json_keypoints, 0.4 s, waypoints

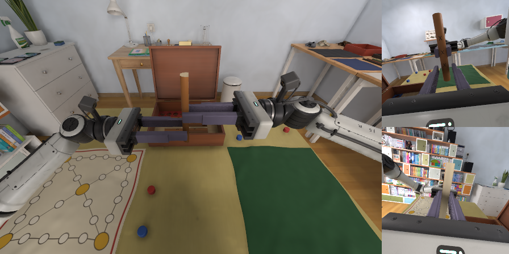R 423 7 234, -1 100 0, 100 1 0, 22. L 423 21 185, 1 -100 0, -100 -1 0, 40. Base. Head 0 42. Camera 154 0 432, 74 0 -67, 0 -100 0
{"right": {"points": [424.1, -112.8, 233.6, 402.0, 7.0, 233.5, 443.6, 7.4, 233.5]}, "left": {"points": [421.4, 140.6, 185.2, 392.9, 20.3, 184.7, 452.5, 21.0, 184.6]}, "base": [0.0, 0.0, 0.000], "head": [-0.001, 0.731]}

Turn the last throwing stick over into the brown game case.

{"right": {"points": [424.3, -112.7, 233.2, 412.7, 7.1, 233.2, 433.2, 7.4, 233.2]}, "left": {"points": [421.4, 137.7, 185.3, 396.0, 17.4, 184.8, 449.7, 18.1, 184.7]}, "base": [-0.2, 0.0, 0.000]}
